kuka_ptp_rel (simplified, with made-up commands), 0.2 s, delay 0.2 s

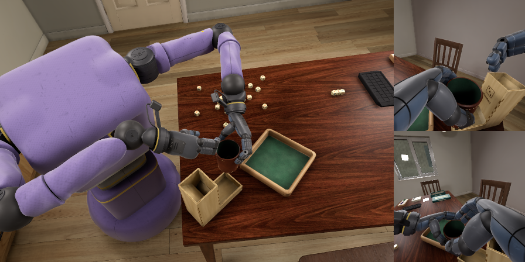R joints 121 2 -87 92 -119 46 -71, 530 217 994, -13 73 -68, 97 24 7, 50, tips 17 8 106, 26 73 107, 7 73 107. L joints 102 82 -81 122 -93 34 -111, 563 270 911, 12 -76 -64, -99 -15 0, 63, tips 16 -3 105, 26 -82 106, 7 -82 106. Torso joints 148. Camera 878 -11 1574, -53 31 -79, 62 78 -10

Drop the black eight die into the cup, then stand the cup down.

R: PTP_REL {A1 0.37, A2 1.48, A3 0.37, A4 1.73, A5 0.35, A6 0.45, A7 0.12}
R: GRIP(54.6)
L: PTP_REL {A1 0.05, A2 -7.04, A3 -1.40, A4 -7.46, A5 -4.46, A6 -0.71, A7 3.09}
L: GRIP(48.4)
SET_torso({t1 -1.1})
